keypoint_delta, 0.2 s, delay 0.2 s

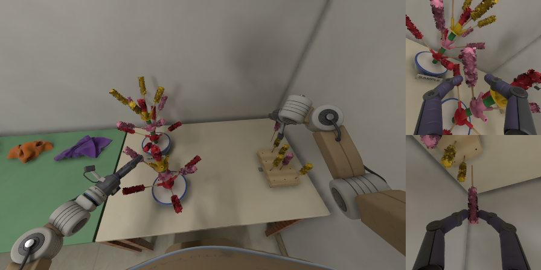R 332 459 488, 29 74 61, -91 2 41, 15, tips 0 -17 145, 0 15 146. L -253 502 313, 44 17 88, 68 -70 -21, 40, tips 0 29 145, 0 -28 146. Base. Head -6 49. Camera 764, 0 75 66, 100 0 0

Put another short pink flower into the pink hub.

R540424504483501507510500494t500506498i500491496 L460492444493498506481499506t500500501i500499501 B500500500 E500500
